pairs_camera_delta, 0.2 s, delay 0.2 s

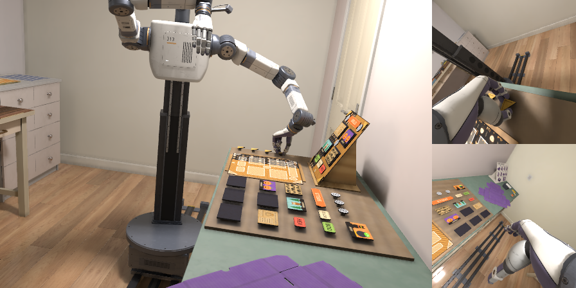R -43 -354 1422, -10 96 26, 9 27 -96, 96, tips 15 -12 123, 21 106 124, 4 106 125, -13 107 122, -28 104 102. L 322 38 1835, -12 95 28, 61 29 -74, 21, tips 15 -29 124, 24 -65 126, 7 -64 125, -10 -40 66, -21 -39 59. Base. Camera 517, 10 -96 -26

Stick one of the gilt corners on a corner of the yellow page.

R: position x=+0 y=+0 z=+0 | L: position x=+3 y=+1 z=-3 grip=-2 thumb thumb_x=+0 thumb_y=-1 thumb_z=+0 index index_x=+0 index_y=+1 index_z=-1 middle middle_x=-1 middle_y=+0 middle_z=+0 ring ring_x=+0 ring_y=+0 ring_z=+1 little little_x=+0 little_y=+0 little_z=+1
